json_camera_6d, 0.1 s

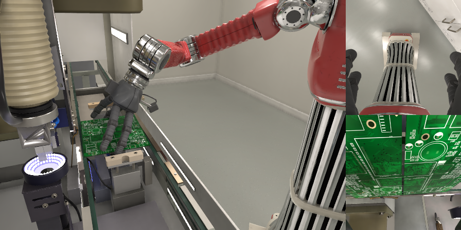R -177 50 618, -54 84 12, 39 37 -85, 126, tips 18 -97 131, 18 94 134, -18 95 133, -18 -94 133. L 400 -57 338, -1 91 41, -92 -17 34, 126, tips 18 74 147, 18 -74 147, -18 -74 147, -18 74 147. Camera 434, 2 -91 -41
{"right": {"position": [-0.177, 0.050, 0.618], "rotation": [0.750, 0.409, 0.520, 0.388, 0.365, -0.846], "gripper": 0.126, "thumb": [0.018, -0.097, 0.131], "index": [0.018, 0.094, 0.134], "middle": [-0.018, 0.095, 0.133], "ring": [-0.018, -0.094, 0.133]}, "left": {"position": [0.400, -0.057, 0.338], "rotation": [-0.381, 0.376, -0.845, -0.925, -0.170, 0.341], "gripper": 0.126, "thumb": [0.018, 0.074, 0.147], "index": [0.018, -0.074, 0.147], "middle": [-0.018, -0.074, 0.147], "ring": [-0.018, 0.074, 0.147]}}

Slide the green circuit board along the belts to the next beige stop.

{"right": {"position": [-0.181, 0.049, 0.622], "rotation": [0.741, 0.395, 0.544, 0.404, 0.385, -0.830], "gripper": 0.126, "thumb": [0.018, -0.095, 0.132], "index": [0.018, 0.095, 0.134], "middle": [-0.018, 0.096, 0.132], "ring": [-0.018, -0.096, 0.132]}, "left": {"position": [0.400, -0.057, 0.338], "rotation": [-0.381, 0.376, -0.845, -0.925, -0.169, 0.342], "gripper": 0.126, "thumb": [0.018, 0.074, 0.147], "index": [0.018, -0.074, 0.147], "middle": [-0.018, -0.074, 0.147], "ring": [-0.018, 0.074, 0.147]}}
